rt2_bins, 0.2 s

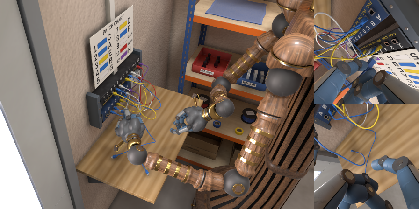R 467 244 238, 74 2 -68, -68 7 -73, 0, tips 0 17 154, 27 0 179, 0 -23 112, -27 0 179. L 701 308 297, 56 -82 -10, 82 56 -6, 0, tips 0 -33 116, 11 0 180, 0 8 148, -12 0 180. Base. Camera 266 1226 1254, 22 -72 -66, -94 -34 5

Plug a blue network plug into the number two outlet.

0 128 128 128 128 128 128 255 128 129 126 128 128 128 128 128 128 128 128 128 142 116 136 126 118 141 255 128 128 128 128 128 128 128 128 128 128 128 128 128 128 128
